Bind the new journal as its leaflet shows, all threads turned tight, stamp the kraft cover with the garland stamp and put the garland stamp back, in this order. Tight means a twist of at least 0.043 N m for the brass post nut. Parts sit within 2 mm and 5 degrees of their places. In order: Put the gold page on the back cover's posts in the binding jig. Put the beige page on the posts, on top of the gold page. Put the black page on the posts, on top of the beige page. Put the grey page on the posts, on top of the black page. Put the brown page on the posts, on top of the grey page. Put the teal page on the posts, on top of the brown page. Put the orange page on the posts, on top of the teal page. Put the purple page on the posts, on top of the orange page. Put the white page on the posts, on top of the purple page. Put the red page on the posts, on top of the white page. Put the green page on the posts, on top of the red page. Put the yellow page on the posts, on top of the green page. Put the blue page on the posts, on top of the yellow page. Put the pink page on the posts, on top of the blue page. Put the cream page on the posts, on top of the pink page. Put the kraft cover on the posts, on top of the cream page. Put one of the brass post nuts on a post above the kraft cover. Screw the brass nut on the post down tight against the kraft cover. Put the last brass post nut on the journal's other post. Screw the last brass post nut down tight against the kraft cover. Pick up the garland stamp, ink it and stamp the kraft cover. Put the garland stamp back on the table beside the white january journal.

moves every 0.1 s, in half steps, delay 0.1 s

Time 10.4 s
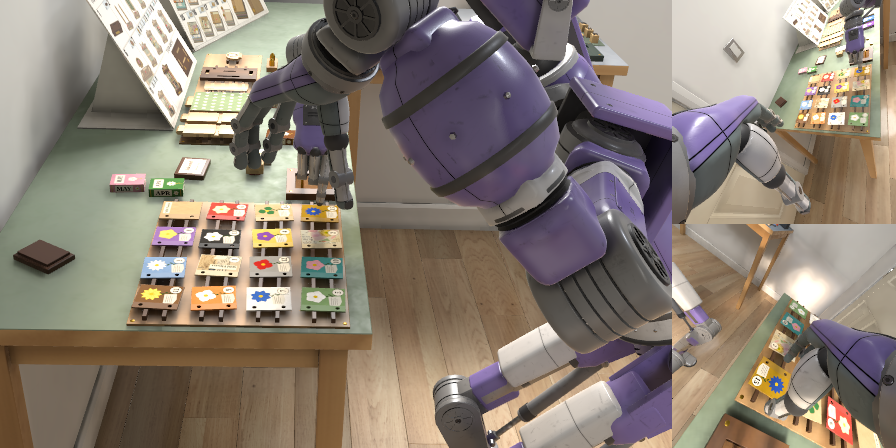C530 R498653553500600498504498400040t515509624i515585625m506544574r490540566e541611633 L495584428500600500569500427096t515512623i521394624m504394625r487393622e557588392

hold
hold
hold
hold
R498516500
R498530500
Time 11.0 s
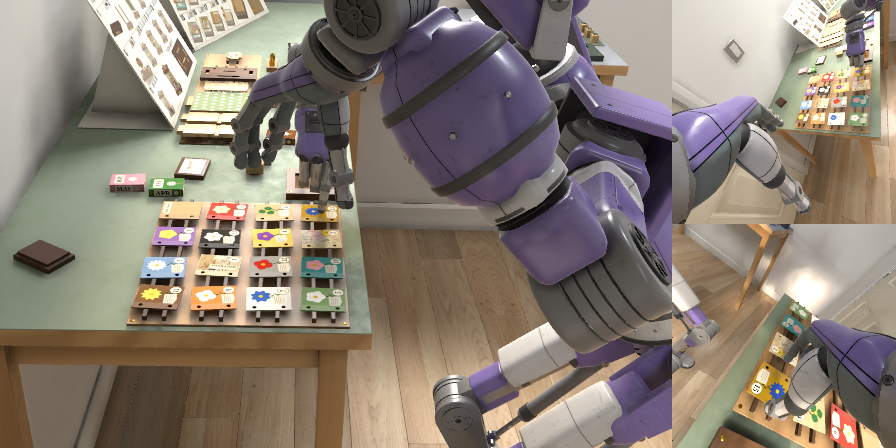C530 R499654552500600498504498400040t515509624i515585625m506544574r490540566e541612633 L495584428500600500569500427096t515512623i521394624m504394625r487393622e557588392

R500534498
R500528500t500504500i501497500
R500518500
R500510500t500506500i501494500m500500497r500500497
Rt499500500i500499500m500500499r500500499
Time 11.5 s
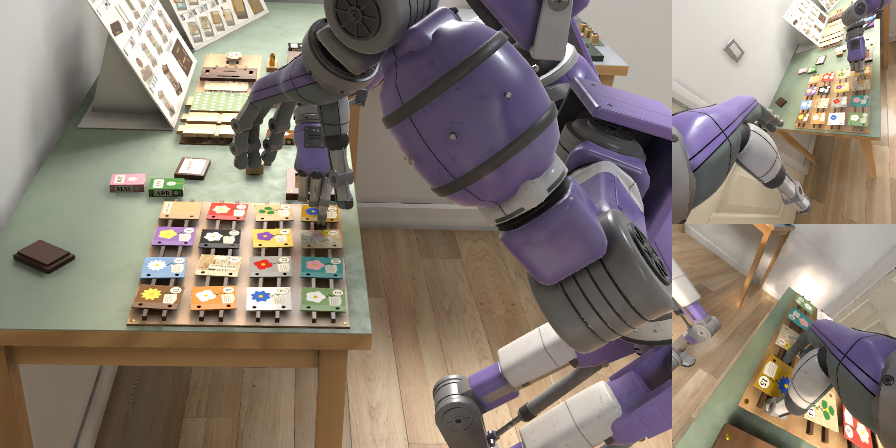C530 R498661552500600498504498400036t515512624i515582625m506544574r490540566e541614633 L495584428500600500569500427096t515512623i521394624m504394625r487393622e557588392

Rt500504500i500495500m500500499r500500499
Rm500500498r500501498
Rt501505500i500495500m500500497r500500497
Rt501506500i500495500m500500497r500500497
Rm500500497r500501497
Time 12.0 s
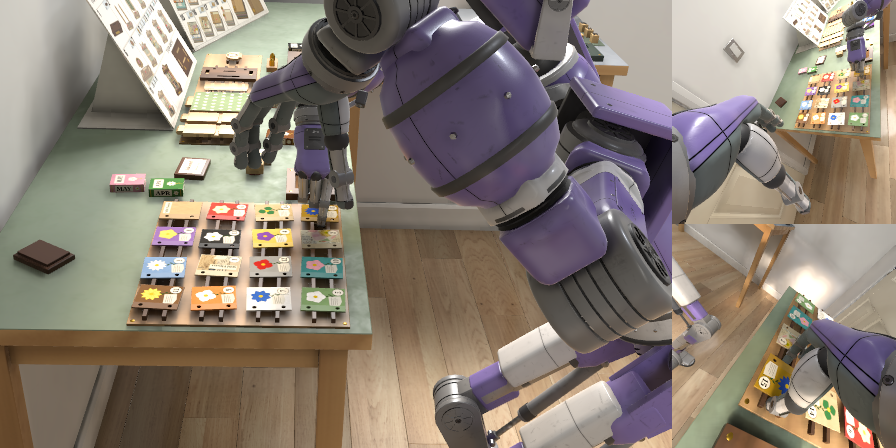C530 R498661552500600498504498400034t515513625i515580625m506544570r490541562e541614633 L495584428500600500569500427096t515512623i521394624m504394625r487393622e557588392

R500496500r500501498
R500476500
R498452507
R496438532500498500500
R493440564t499504500
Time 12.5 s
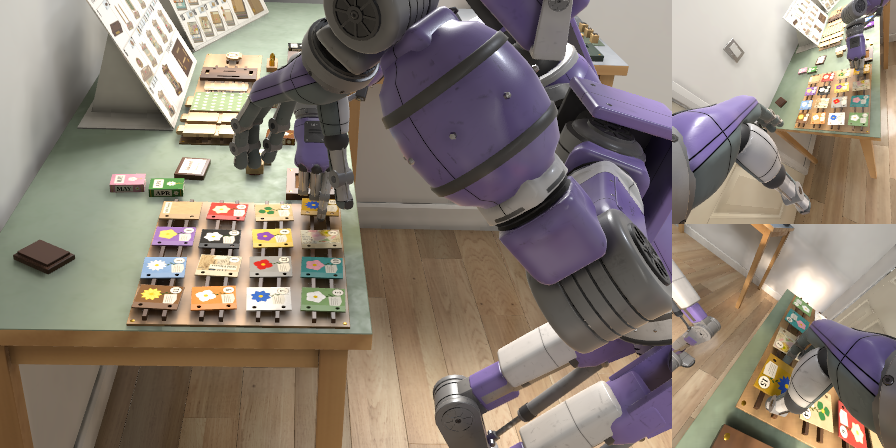C530 R498655553500600498505498400034t515513625i515580626m506544568r490541560e542611634 L495584428500600500569500427096t515512623i521394624m504394625r487393622e557588392

R488462590500498500500
R487486602500498500500
R488502600i500496500
R490508589500498500500
R492520558502498500500t501504500r500500501
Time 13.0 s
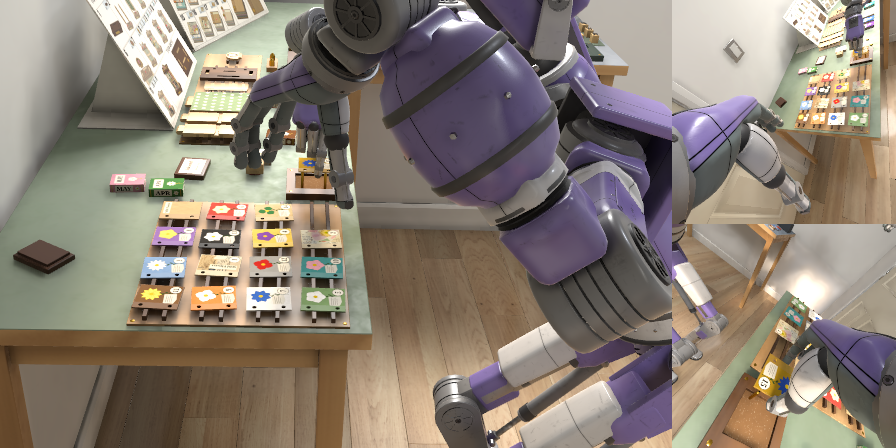C530 R496649576500600498506498400034t514513625i515580626m506544568r490541560e554605639 L495584428500600500569500427096t515512623i521394624m504394625r487393622e558588392

R495526528502498500500t501504499m500500501
R498520509
hold
Rt500503500i501497500
Rt500502500i501498500m500500501r500499501
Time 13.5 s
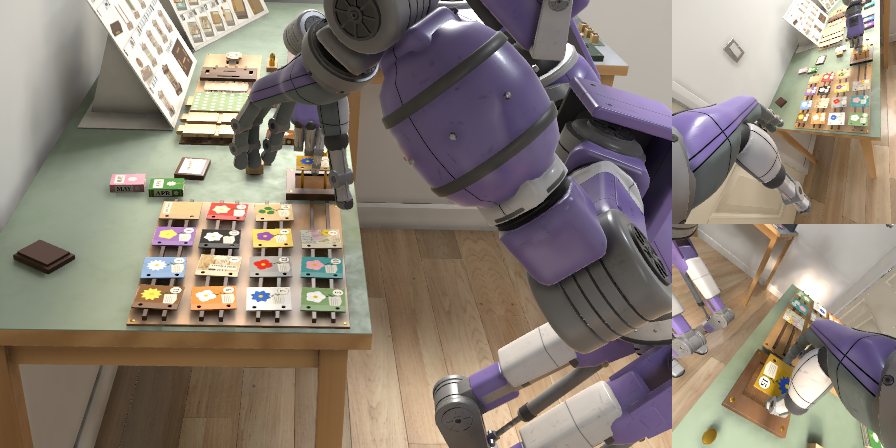C530 R495652581500600498507498400034t515513624i515580626m506544569r490541561e554605639 L495584428500600500569500427096t515512623i521394624m504394625r487393622e558588392

Rr500499502
R500502500t500505500i500496500
R502504500i500495500r500501500
R502508500t500506500i500495499m500500499r500501498
R500508500m500500498
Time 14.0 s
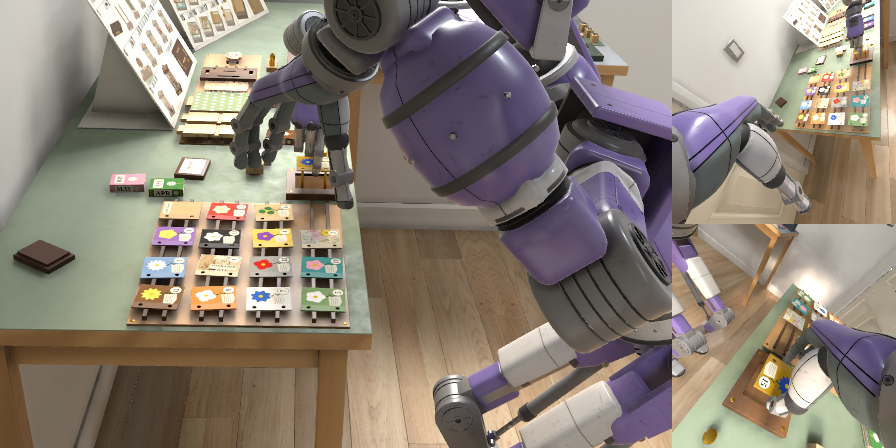C530 R495653581500600498507498400034t515513624i515580626m506544570r490541562e555605639 L495584428500600500569500427096t515512623i521394624m504394625r487393622e557588392

R500508500r500500498
R500510500t500504500
R500516500t500503500i500496500
R500522500i500497500m500500501r500500501
R500520500
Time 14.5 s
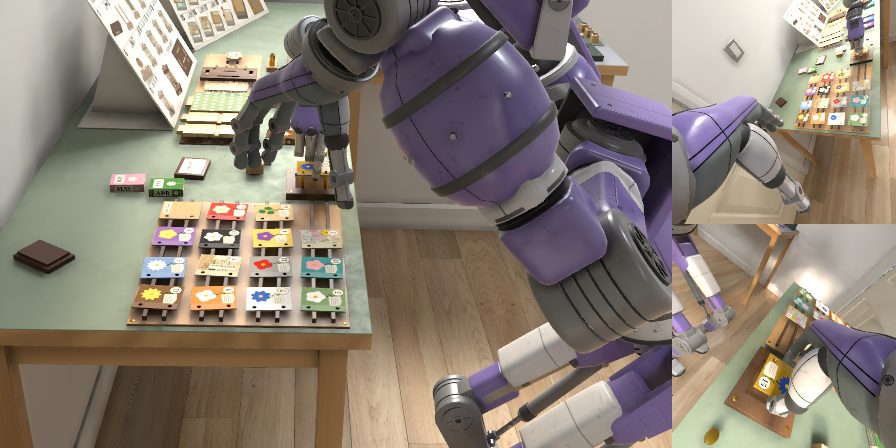C530 R495656581500600498507498400034t515513625i515580625m506544568r490541560e555606639 L495584428500600500569500427096t515512623i521394624m504394625r487393622e557588392

R500516500t500505500i500496500
R500508500
R500504500i500495500
Ri501495500m500500499
Rr500500499
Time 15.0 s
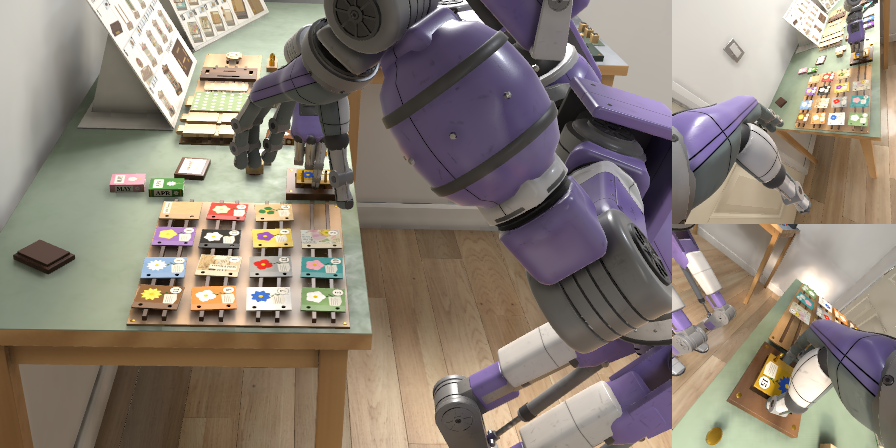C530 R495659581500600498507498400034t515513625i515581625m506544569r490541561e555606639 L495584428500600500569500427096t515512623i521394624m504394625r487393622e557588392

Rt500504500i500496500
Rt500501500i500499500r500500499
Rt500499500i499500500m500500501r500500501
Rt500498500i500501500r500500501
Rt500498500i500502500
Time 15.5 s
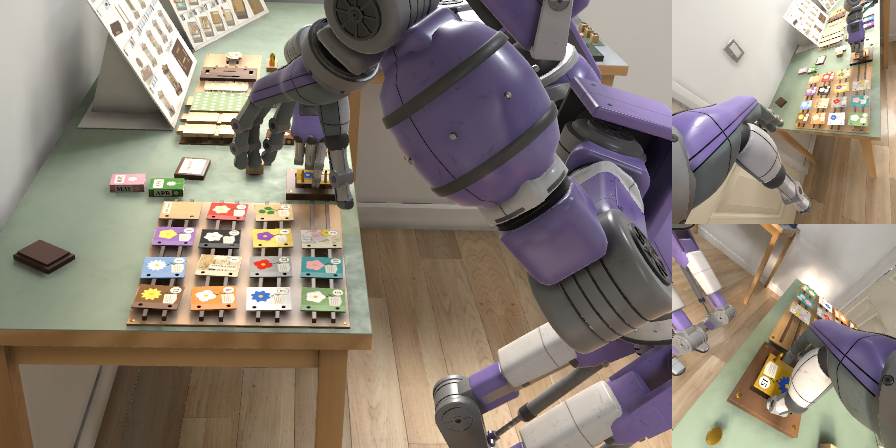C530 R495659581500600498507498400035t515512625i515582626m506544568r490541561e554607639 L495584428500600500569500427096t515512623i521394624m504394625r487393622e557588392

Rt500497500i500503500
Rt500496500
hold
R500494500t500497500
R500468498
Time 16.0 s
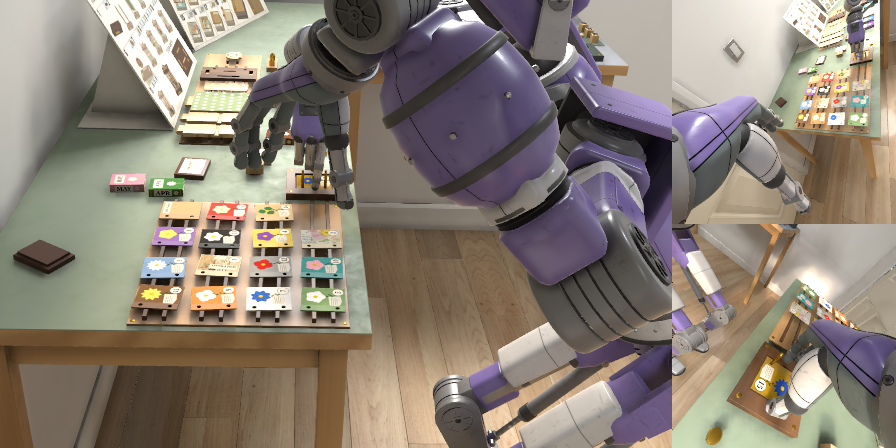C530 R495659581500600498507498400040t515509625i515584626m506544569r490541561e555606639 L495584428500600500569500427096t515512623i521394624m504394625r487393622e557588392

R496442491m500500501r500500501
R482444463t500501500m500500503r500499503e466498490
R466466432500502500500m500500504r500499504
R455486412m500500504
R454500409500502500500r500500502
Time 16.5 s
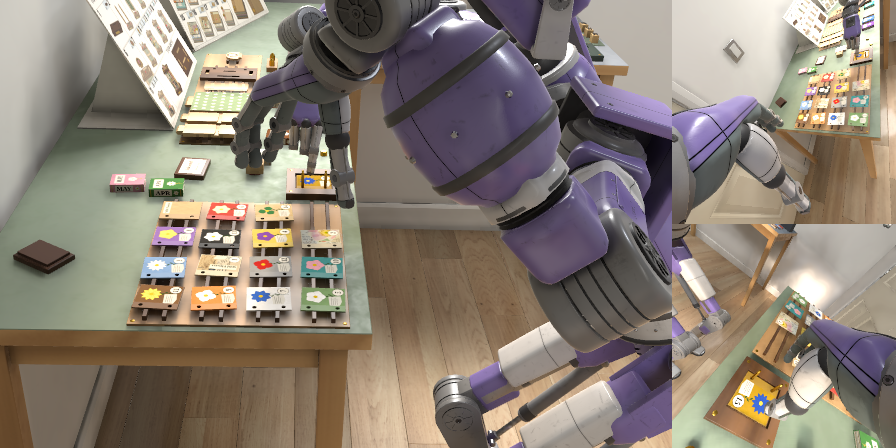C530 R490649572500600498507498400041t515508625i515584626m506544572r490540564e544608635 L495584428500600500569500427096t515512623i521394624m504394625r487393622e558588392

R455508410500502500500
R458514418498504500500
R468522438
R479528458
R491520480
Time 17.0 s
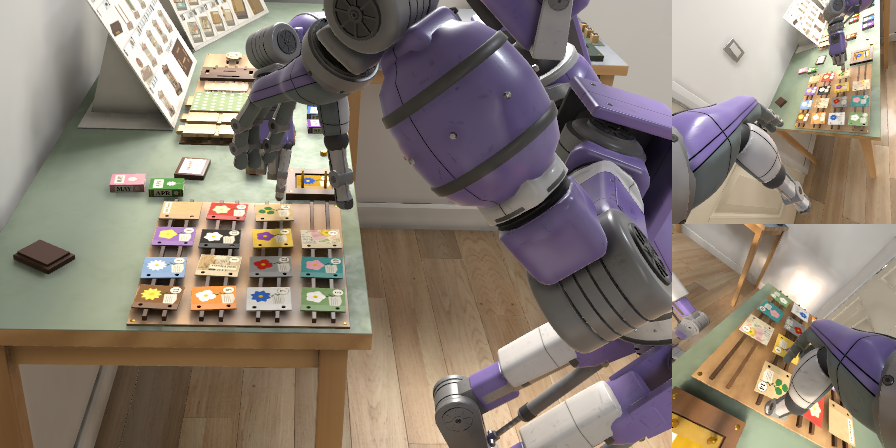C530 R480652553501600498505498400040t515509625i515585626m506544574r490540566e529615625 L495584428500600500569500427096t515512623i521394624m504394625r487393622e558588392

hold
hold
hold
R500516500
R500532498
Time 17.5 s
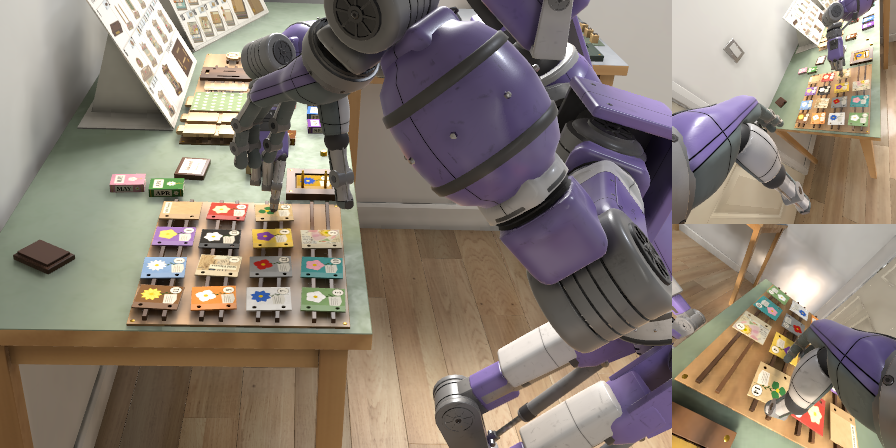C530 R479655551500600498505498400040t515509625i515585626m506544574r490540566e529616625 L495584428500600500569500427096t515512623i521394624m504394625r487393622e558588392

R500536498
R500528500i500498500
R500518500t500503500i500496500
R500508500
R500502500
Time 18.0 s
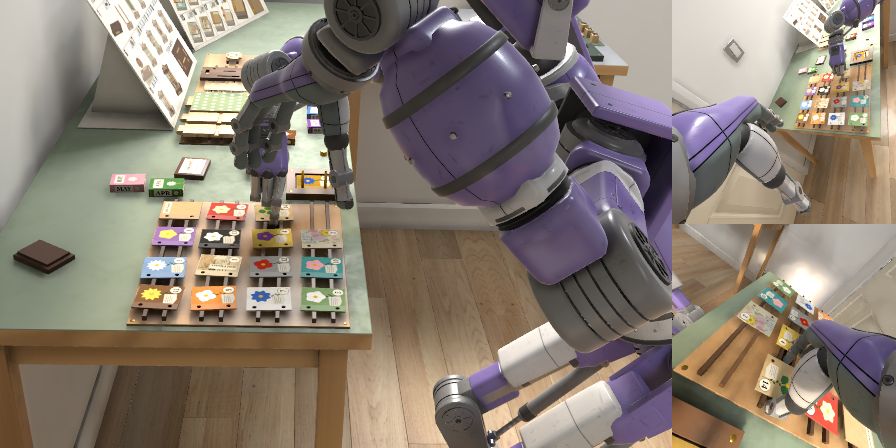C530 R479661551500600498505498400037t515510625i515581626m506544574r490540566e529619625 L495584428500600500569500427096t515512623i521394624m504394625r487393622e558588392

Rt500499500
Rt500503500i501495500m500500499r500500499
Rm500500497r500500497
Rt501504499i501495499
Rt500505499i500495499m500500497r500500497
R500498500t500506500m500500497r500500497
R500480500t500506500m500500497r500501498
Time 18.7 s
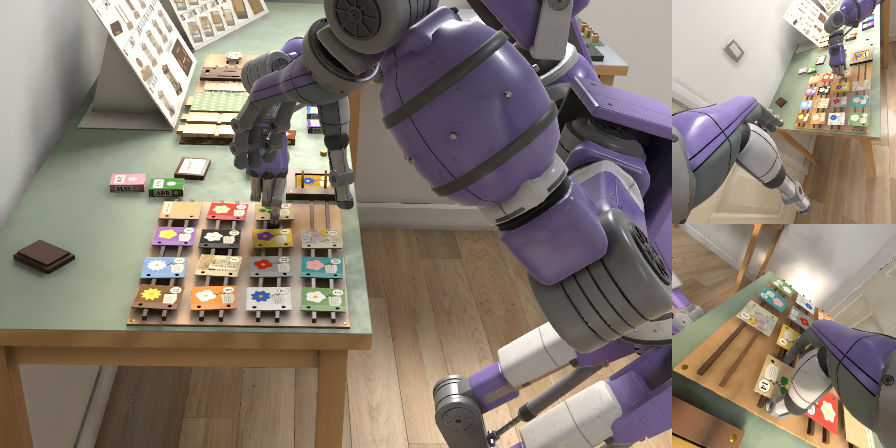C530 R480661551500600498505498400035t515511624i515579625m506544570r490541562e529619625 L495584428500600500569500427096t515512623i521394624m504394625r487393622e558588392

R501458504t500505500e497480503
R509440520500504500500t500504500i500496500e510468516
R521440540i500497500e531462531
R533458564500506500500t500503500m500500501r500500501e554468542
R541482580500506500500e572472546
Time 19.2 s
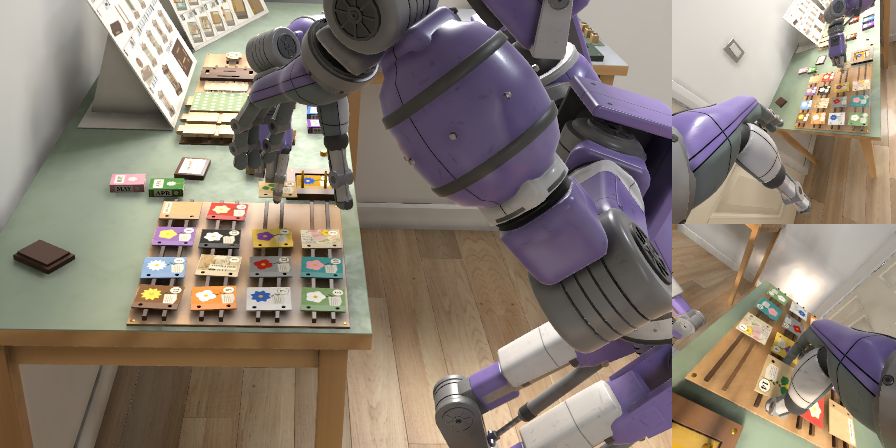C530 R482649556500600498503498400035t515511625i515579625m506544568r490541561e535612630 L495584428500600500569500427096t515512623i521394624m504394625r487393622e558588392

R545496590500506498500
R545500586500506498500t500504500i501496500m500500501
R539506579
R533512564502504500500
R521520540
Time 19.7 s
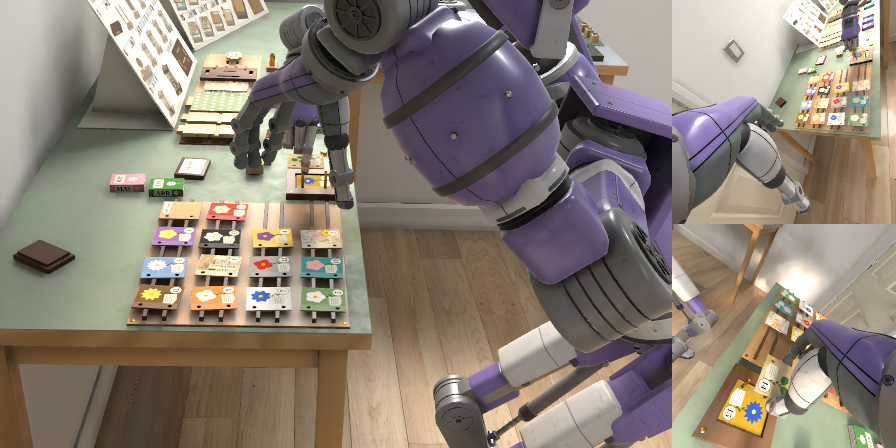C530 R493649577500600497498497400035t515511625i515579625m506544569r490541561e555604639 L495584428500600500569500427096t515512623i521394624m504394625r487393622e558588392

R509524518m500500499
R501516504
hold
R500500500
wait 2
R500504500
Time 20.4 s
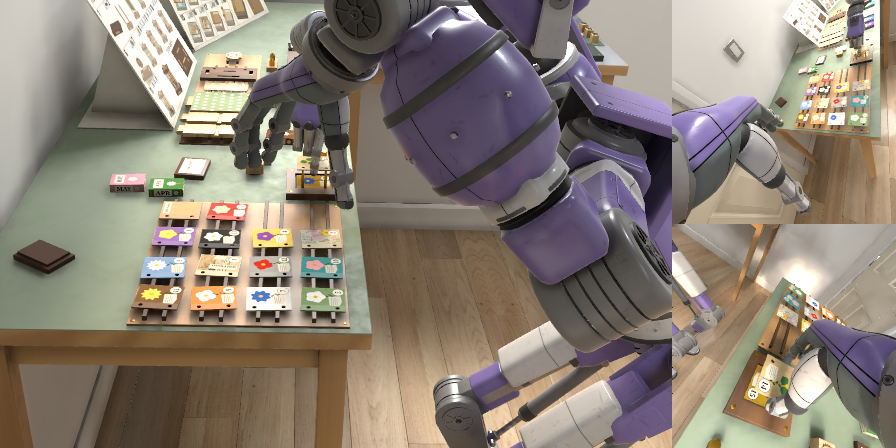C530 R495652581500600498497498400035t515511625i515579625m506544569r490541561e557603640 L495584428500600500569500427096t515512623i521394624m504394625r487393622e558588392

R500506500
R500508500
R498508500
R500508500
R500510500
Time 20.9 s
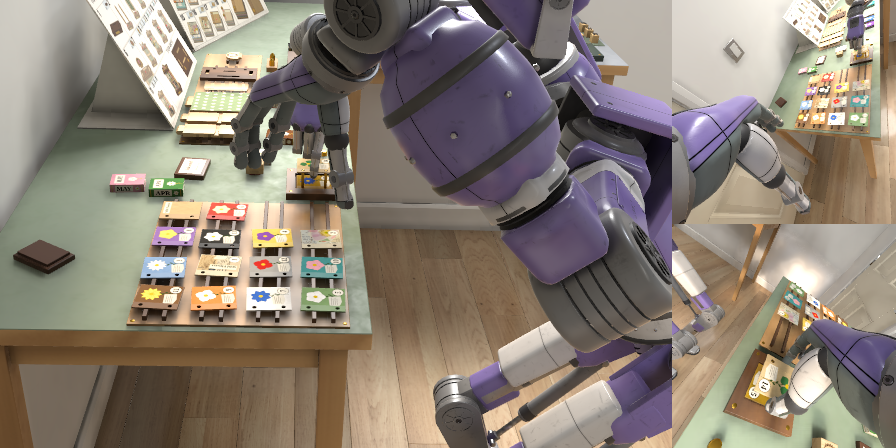C530 R495654581500600498497498400035t515511625i515579625m506544569r490541561e557604640 L495584428500600500569500427096t515512623i521394624m504394625r487393622e558588392

R500516500
R500522500
R500520500
R500514500
R500508500
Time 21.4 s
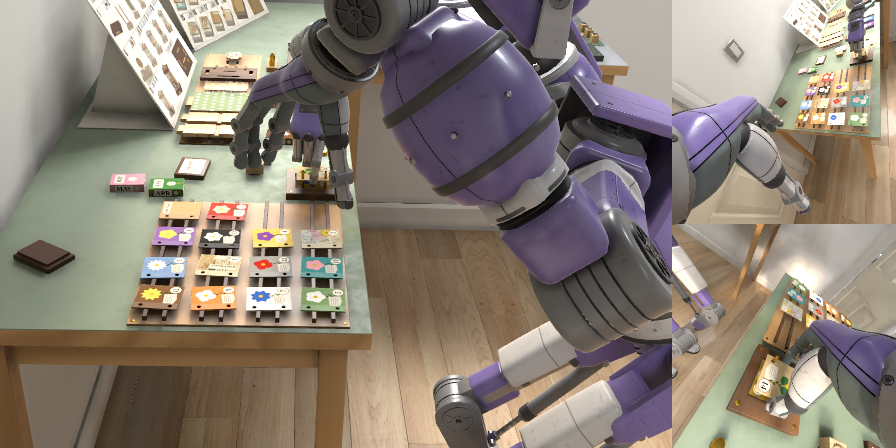C530 R495658581500600498497498400035t515511625i515579625m506544569r490541561e557605640 L495584428500600500569500427096t515512623i521394624m504394625r487393622e558588392

hold
R500500500
hold
Rt501503500i500497500
Rt500501500i500499500
Rt500499500i500501500
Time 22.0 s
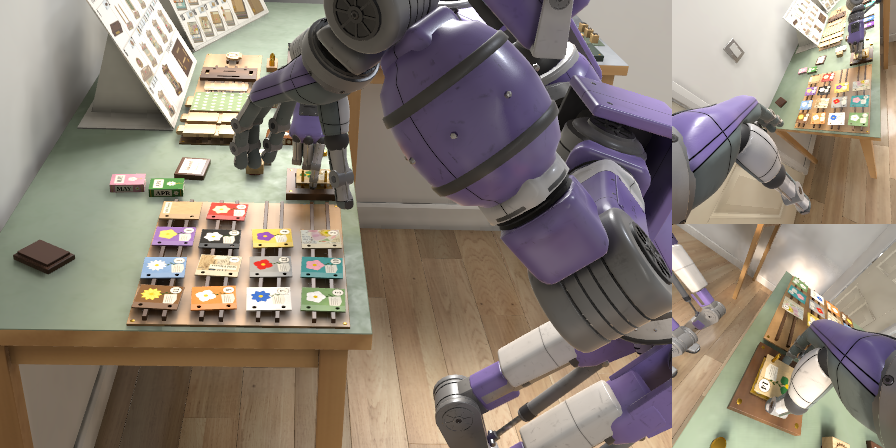C530 R495659581500600498497498400035t515511625i515579625m506544569r490541561e557605640 L495584428500600500569500427096t515512623i521394624m504394625r487393622e558588392

Rt500498500i500501500
Rt500498500i500502500
Rt500497500i500503500
Ri500504500m500500501r500500501
Rt500499500m500500503r500499503
